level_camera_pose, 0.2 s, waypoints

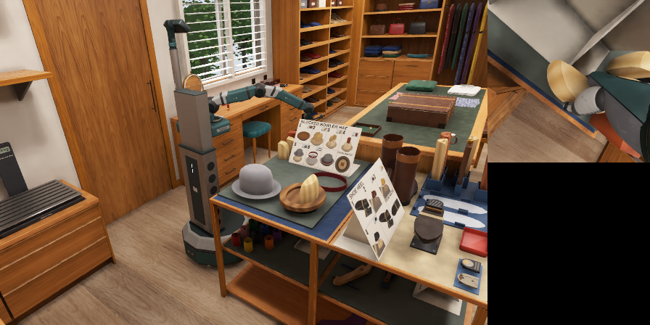R 439 838 2141, 39 80 46, -51 60 -61, 53, tips 15 52 121, 23 119 118, 5 123 121. Base. Camera 1698, -3 42 91, 100 6 0
R610710785539580546449560439053t500500500i500500500m500500500 B500500500

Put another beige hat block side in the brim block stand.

R610708785539580546449560439038t502521488i500494503m500487505
